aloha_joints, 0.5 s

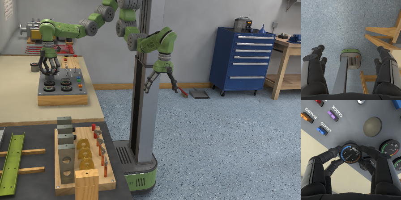R joints -40 42 7 51 136 126 39, 522 167 112, 0 -1 -100, -72 69 0, 41, tips 19 -29 145, 18 29 146, -18 25 145, -18 -26 146. L joints 100 -7 70 50 60 -148 139, 4 633 168, 0 0 -100, 100 -3 0, 126, tips 18 74 147, 18 -74 147, -18 -74 147, -18 74 147. Torso joints 822. Base. Camera 486 1888 647, -30 -88 -37, -95 29 9
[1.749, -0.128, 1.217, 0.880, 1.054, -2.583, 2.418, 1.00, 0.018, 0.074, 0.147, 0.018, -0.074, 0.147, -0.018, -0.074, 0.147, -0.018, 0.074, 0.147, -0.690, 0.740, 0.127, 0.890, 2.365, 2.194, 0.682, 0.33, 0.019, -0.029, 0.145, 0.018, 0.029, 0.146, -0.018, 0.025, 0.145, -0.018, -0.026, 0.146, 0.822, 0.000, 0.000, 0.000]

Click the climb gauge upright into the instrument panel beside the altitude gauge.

[1.750, -0.128, 1.217, 0.881, 1.054, -2.583, 2.418, 1.00, 0.018, 0.074, 0.147, 0.018, -0.074, 0.147, -0.018, -0.074, 0.147, -0.018, 0.074, 0.147, -0.690, 0.759, 0.065, 0.852, 2.439, 2.069, 0.755, 0.22, 0.018, -0.019, 0.143, 0.019, 0.012, 0.142, -0.017, 0.009, 0.141, -0.017, -0.010, 0.142, 0.823, 0.000, 0.000, 0.000]
